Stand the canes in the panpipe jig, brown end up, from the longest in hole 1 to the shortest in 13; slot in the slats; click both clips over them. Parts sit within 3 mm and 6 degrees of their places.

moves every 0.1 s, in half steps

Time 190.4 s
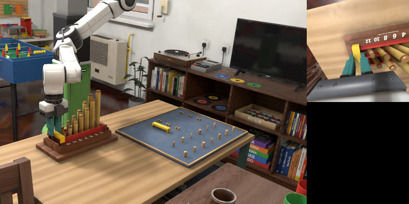C519 R416643547500600500566500575019e410567630

R500508500
R500516500
R500520500
R501528503
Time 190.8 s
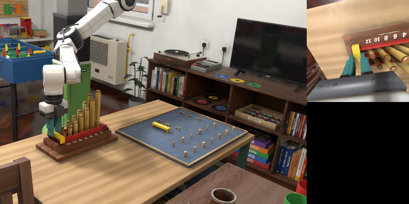C519 R416644547501600500566499575019e411567630

R502528501
R502526501
R502518501
R500510500e497498501
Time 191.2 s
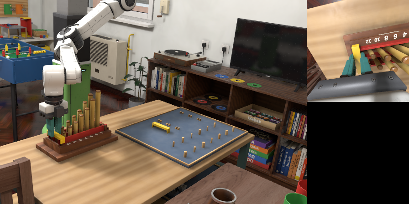C519 R416644547500600501566499575019e411567630

R500502500
R500496500
R500494500
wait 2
R500496500
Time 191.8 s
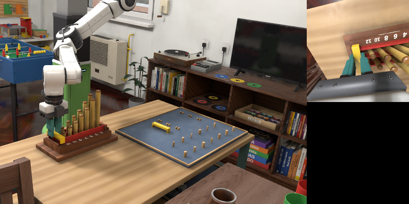C519 R416644547500600500566500575019e410566630

R500496500500500500510
R500496500500500500505
hold
hold
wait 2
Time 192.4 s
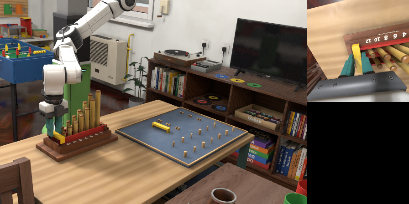C519 R416643546500600500566500575024e410566630

R499498502
R499478502
R504454501500500500518
R518428502499500497500
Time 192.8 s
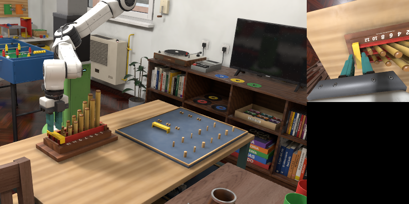C519 R416639547500600500566500575024e408565631

R537414504498500495500e471478511
R564422510494500494500e474486512
R588438516493498491500
R602454523493498489500
